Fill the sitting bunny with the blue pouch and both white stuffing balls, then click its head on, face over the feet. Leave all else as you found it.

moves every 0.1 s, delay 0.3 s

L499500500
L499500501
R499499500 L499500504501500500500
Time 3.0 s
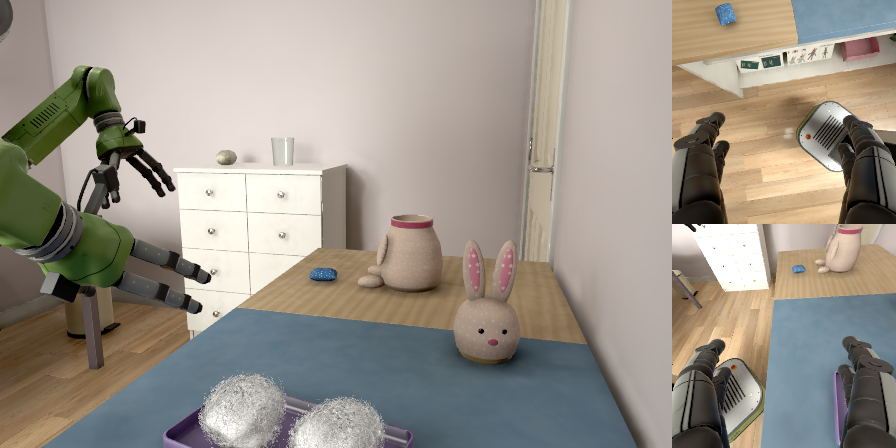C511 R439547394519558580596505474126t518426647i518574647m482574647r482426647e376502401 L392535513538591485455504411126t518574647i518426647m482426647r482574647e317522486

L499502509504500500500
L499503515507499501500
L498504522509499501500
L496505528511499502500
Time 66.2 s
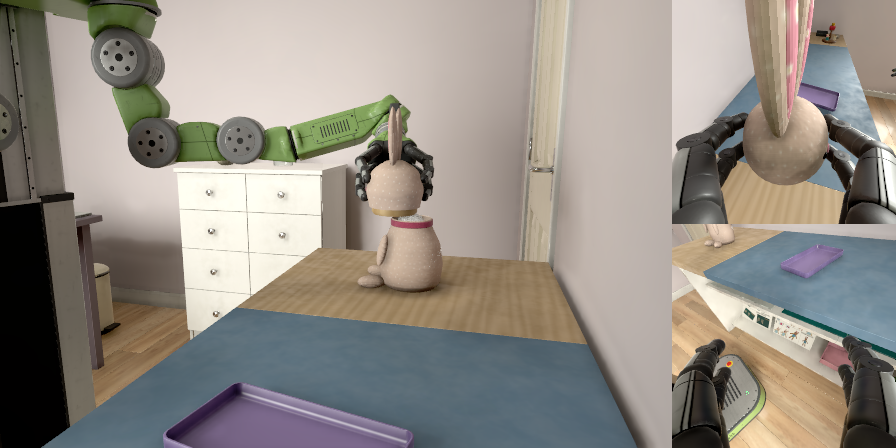C511 R371565363577558528531505405126t518426647i518574647m482574647r482426647e342520419 L524525461497547412400500504077t519548647i518455646m482452646r482551647e450506513

B487550500
B489544500
B490537499
B493528499
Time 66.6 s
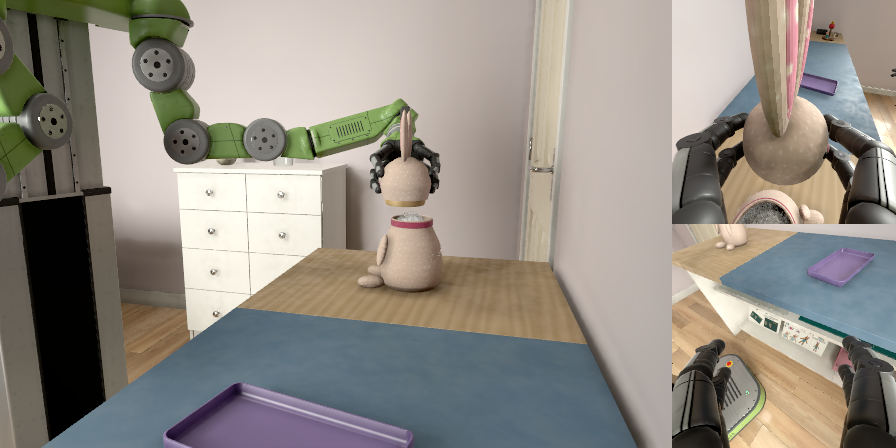C511 R379564389577558528531505405126t518426647i518574647m482574647r482426647e350520445 L532525487496547412400500504077t519548647i518455646m482452646r482551647e458506539

B495518500
hold
hold
hold
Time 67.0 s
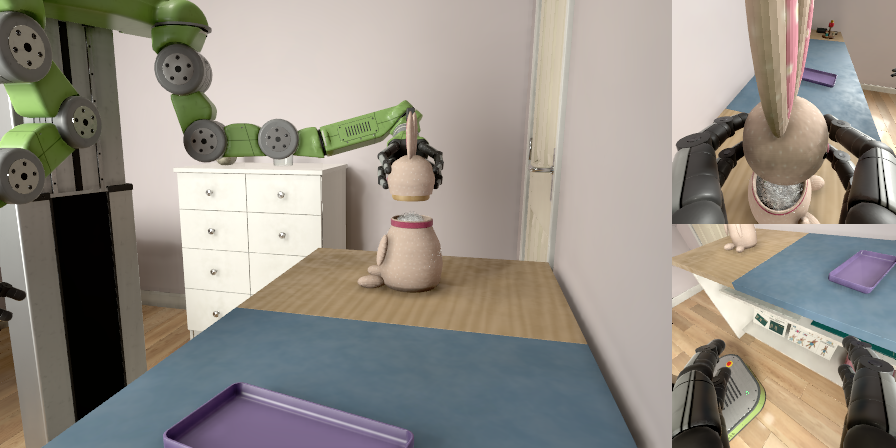C511 R383564405577558527531505405126t518426647i518574647m482574647r482426647e355520461 L537525503496547412400500504077t519548647i518455646m482452646r482551647e463506554

hold
hold
hold
hold
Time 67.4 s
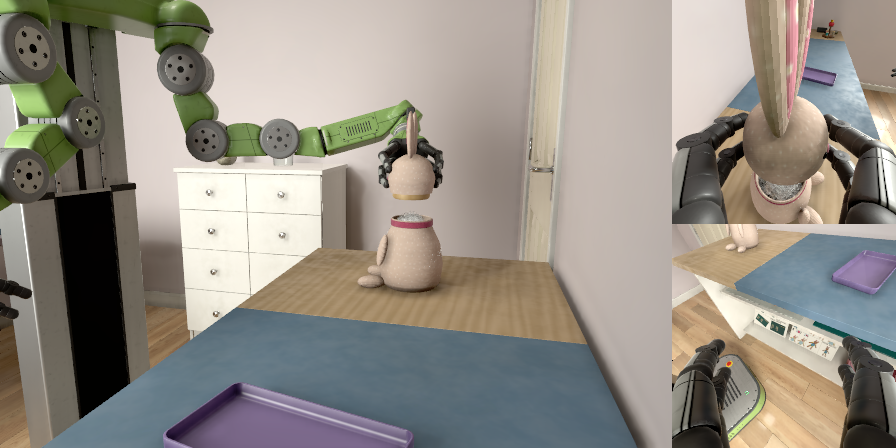C511 R384565406577558528531505405126t518426647i518574647m482574647r482426647e355520463 L537525504496547412400500504077t519548647i518455646m482452646r482551647e463506556

hold
hold
L499500500
L499503501
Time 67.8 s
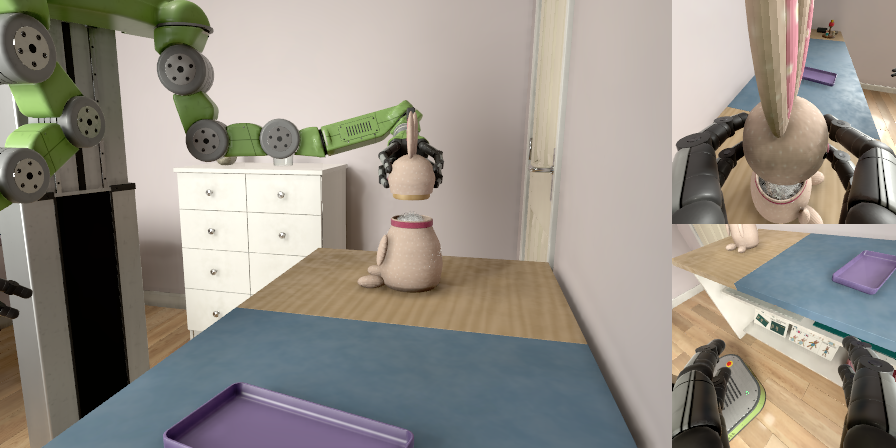C511 R384564407577558528531505405126t518426647i518574647m482574647r482426647e355520463 L537525505496547412400500504077t519548647i518455646m482452646r482551647e463506556

L500506503
L500509504i501548486m501549487r501448487
L500512505
L500513505
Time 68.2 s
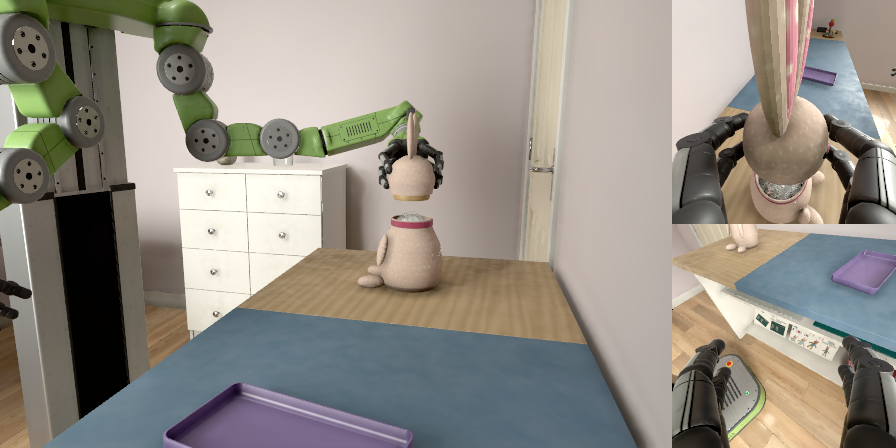C511 R384565406577558528531505405126t518426647i518574647m482574647r482426647e355520463 L537526505496547412400500504077t519548647i518455646m482452646r482551647e463506557

L500513504i501548486m501549487r501448487
L500512503i501548486m501549487r501448487
L500511502i501548486m501549487r501448487
L499510502i501548486m501549487r501448487
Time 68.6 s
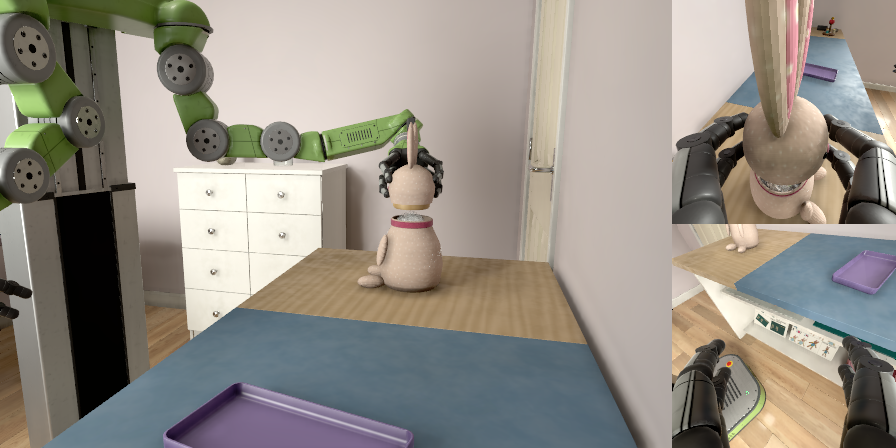C511 R384564406577558528531505405126t518426647i518574647m482574647r482426647e355520463 L538531507496547412400500504077t519548647i518455646m482452646r482551647e464508557

L499509501i501548486m501549487r501448487
L499508500i501548486m501549487r501448487
L499508500i501548486m501549487r501448487
L499508500i501548486m501549487r501448487
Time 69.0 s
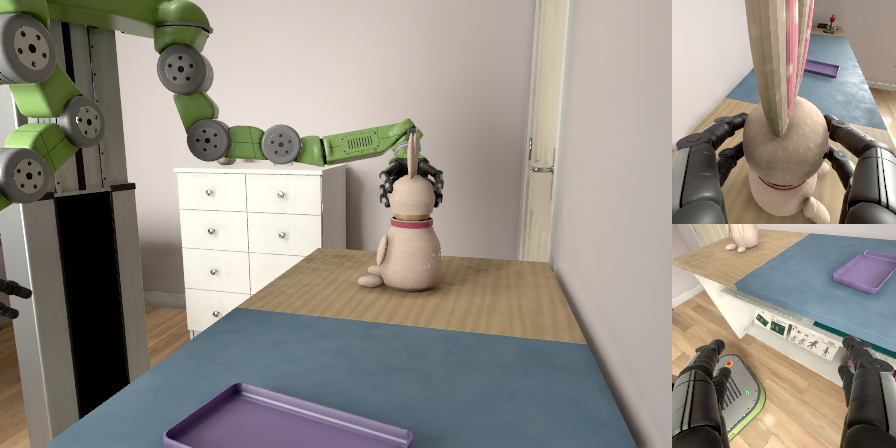C511 R384564406577558528531505405126t518426647i518574647m482574647r482426647e355520463 L538536508496547412400500504077t519548647i518455646m482452646r482551647e464510558

L499507500i501548486m501549487r501448487
L498508500i501548486m501549487r501448487
Li501548486m501549487r501449487
L499506500i501548486m501550487r501449487
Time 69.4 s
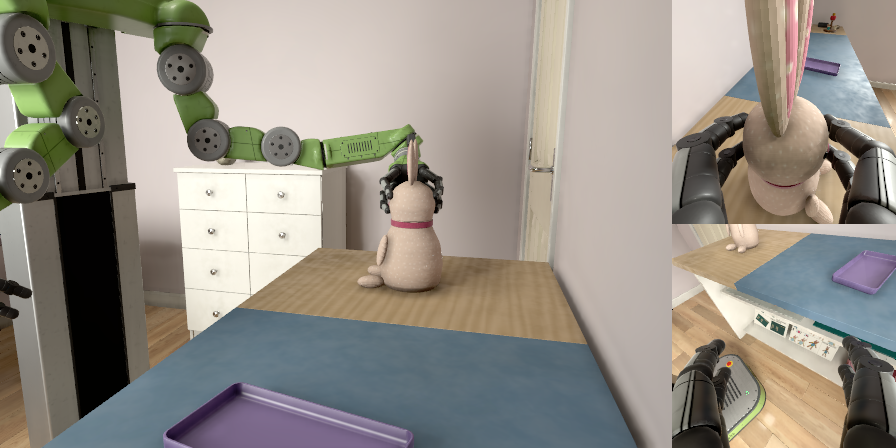C511 R384564407577558528531505405126t518426647i518574647m482574647r482426647e355520463 L538539508496546412400500504077t519548647i518455646m482452646r482551647e464511558

L499503500i501548486m501550487r501449487
L498500500i501548486m502549487r502449487
L498496500i502548486m502549487r502449487
L499494500i502548486m502550487r502449487
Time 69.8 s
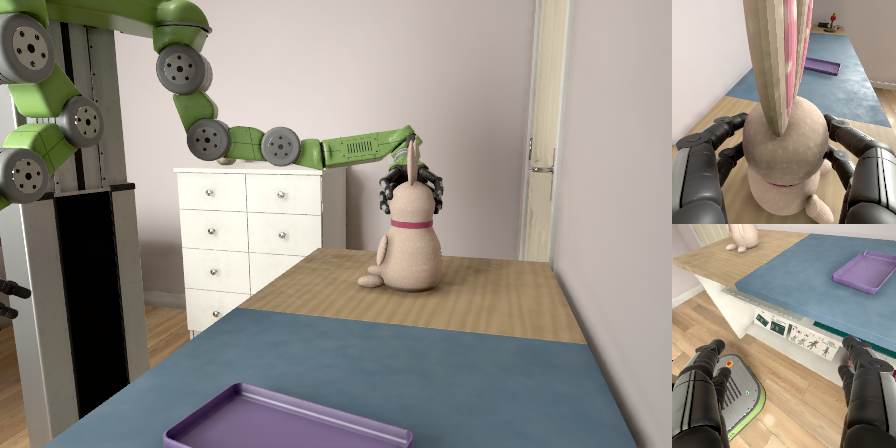C511 R383564406577558528531505405126t518426647i518574647m482574647r482426647e355520463 L538539508497546412400500504077t519548647i518454646m482452646r482551646e464511558

L499493500i502548486m502550487r502449487
Li502548486m502550487r502449487
Li502548486m502550487r502449487
Li502548486m502550487r502449487
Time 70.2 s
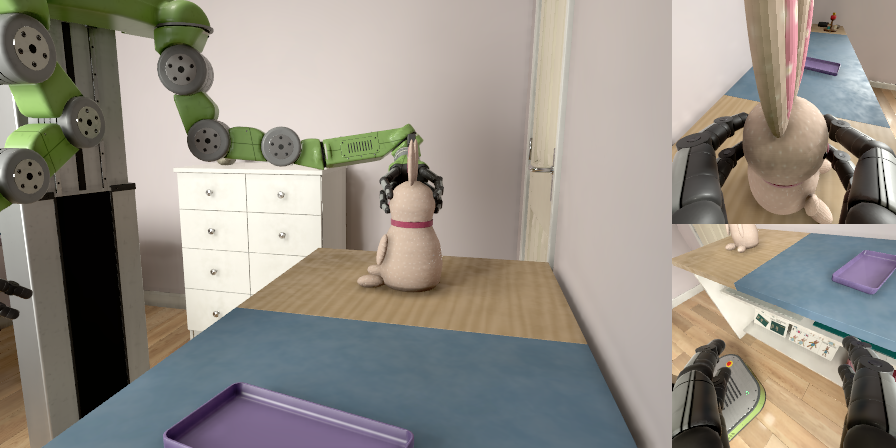C511 R384565406577558528531505405126t518426647i518574647m482574647r482426647e355520463 L538539508496547412400500504077t519548647i518454646m482452646r482551647e464511558

Li502548486m502550487r502449487
L499499500i502548486m502550487r502449487
Li502548486m502550487r502449487
L498500500i502548486m502550487r502449487
L498501500i502548486m502550487r502449487
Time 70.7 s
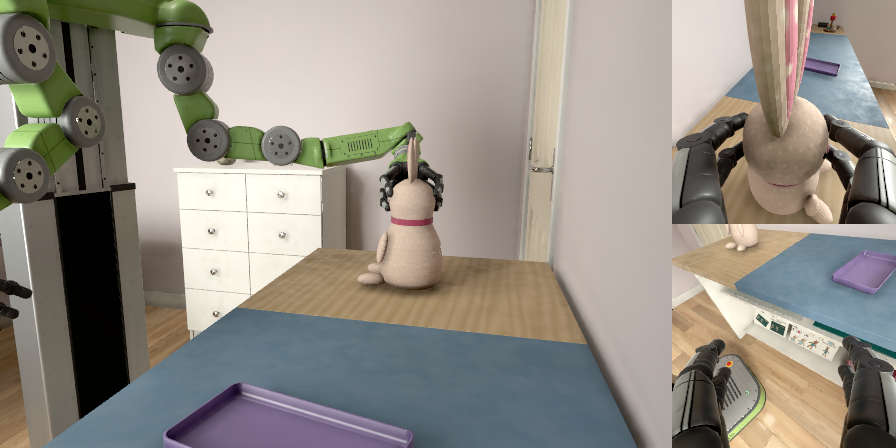C511 R384564406577558528531505405126t518426647i518574647m482574647r482426647e355520463 L538538508496547412400500504077t519548647i518454646m482452646r482551647e464510558

L499501501t499476498i501537492m501539493r501460493
L499501501t500492500i501513499m501514500r501486500
Lt500501500i500499500m500499500r500501500
Lt500501500i500499500m500499500r500501500
Lt500501500i500499500m500499500r500501500
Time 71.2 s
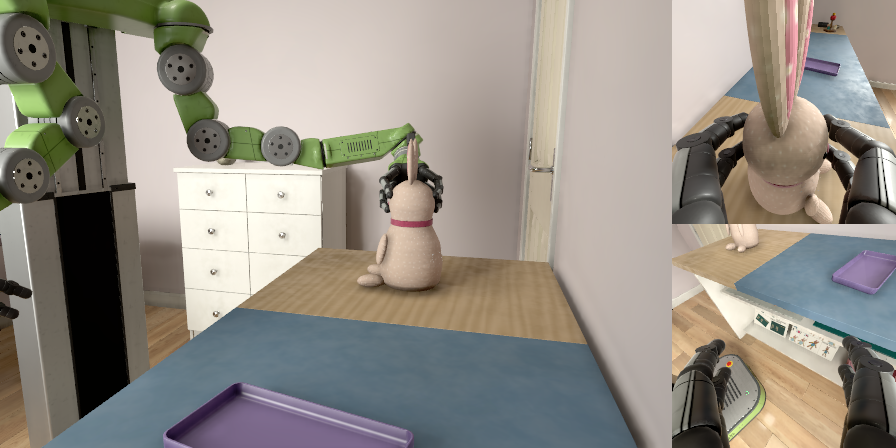C511 R384564406577558528531505405126t518426647i518574647m482574647r482426647e355520463 L538538508496547412400500504077t519548647i518454646m482452646r482551647e464511558

Lt500502500i500499500m500499500r500501500
Lt500505500i500493500m500495500r500505500
Lt500510500i500486500m500489500r500512500
Li500488500r500510500
Li500494500m500495500r500504500
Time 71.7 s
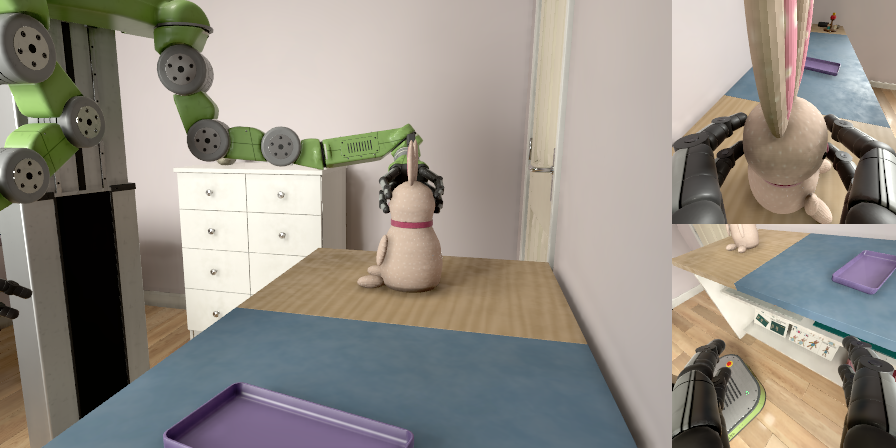C511 R384564406577558528531505405126t518426647i518574647m482574647r482426647e355520463 L538539508496547412400500504083t519551647i518452646m482449647r482554646e464511558

Lr500498500
Lr500497500
L499499501
L499497505
